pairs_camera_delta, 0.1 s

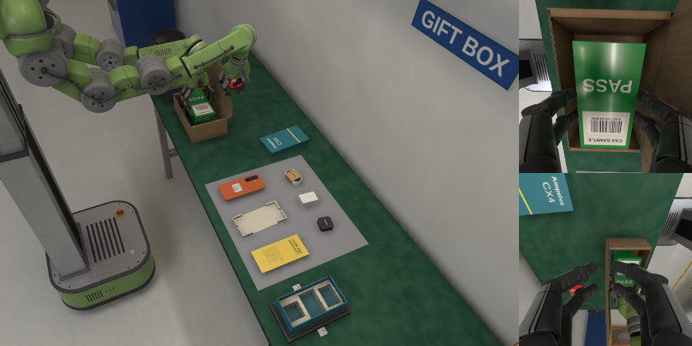R -102 -317 1485, -20 46 87, -89 30 -36, 21, tips 18 -19 146, 18 19 146, -18 19 146, -18 -19 147. L -257 -297 1664, -6 68 73, 90 -28 34, 81, tips 18 51 147, 18 -47 147, -18 -47 147, -18 50 147. Base. Camera 1133, 5 -68 -73

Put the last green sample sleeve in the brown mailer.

R: position x=+0 y=+0 z=+0 grip=+1 thumb thumb_x=+0 thumb_y=+0 thumb_z=+0 index index_x=+0 index_y=+0 index_z=+0 middle middle_x=+0 middle_y=+0 middle_z=+0 ring ring_x=+0 ring_y=+0 ring_z=+0 | L: position x=+0 y=+21 z=+20 rotation rx=+0.1 ry=+0.1 rz=-0.1 grip=-15 thumb thumb_x=+0 thumb_y=-6 thumb_z=+0 index index_x=+0 index_y=+15 index_z=-1 middle middle_x=+0 middle_y=+15 middle_z=-1 ring ring_x=+0 ring_y=-19 ring_z=-1 | base forward=+0 left=+0 turn_left=+0.0
